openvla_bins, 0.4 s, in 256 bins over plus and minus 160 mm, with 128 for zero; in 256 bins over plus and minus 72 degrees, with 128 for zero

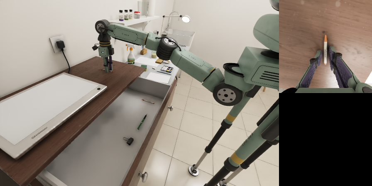R -208 -159 829, -5 81 59, 26 -56 79, 23. Camera 566, 4 -81 -59

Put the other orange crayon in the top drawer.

128 128 128 128 128 128 0
